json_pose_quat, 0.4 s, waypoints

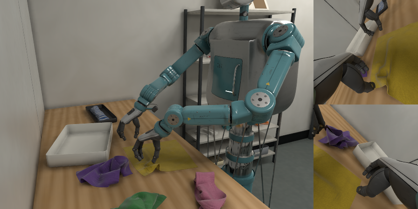R 570 -112 62, 0 0 -100, 100 -6 0, 38, tips 15 21 124, 21 73 125, 4 74 125. L 565 109 59, 10 3 -99, -68 73 -5, 39, tips 15 -20 124, 21 -73 125, 4 -74 125. Base. Camera 849 914 532, -36 -89 -29, -92 38 -2
{"right": {"position": [0.570, -0.112, 0.062], "rotation": [0.000, -0.730, -0.684, 0.001], "gripper": 0.038, "thumb": [0.015, 0.021, 0.124], "index": [0.021, 0.073, 0.125], "middle": [0.004, 0.074, 0.125]}, "left": {"position": [0.565, 0.109, 0.059], "rotation": [0.050, -0.368, 0.929, -0.006], "gripper": 0.039, "thumb": [0.015, -0.020, 0.124], "index": [0.021, -0.073, 0.125], "middle": [0.004, -0.074, 0.125]}, "base": [0.000, 0.000, 0.000]}

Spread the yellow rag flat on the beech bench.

{"right": {"position": [0.533, -0.112, 0.063], "rotation": [0.000, -0.746, -0.666, -0.001]}, "left": {"position": [0.552, 0.119, 0.062], "rotation": [0.016, -0.578, 0.816, -0.002], "index": [0.021, -0.074, 0.125]}}
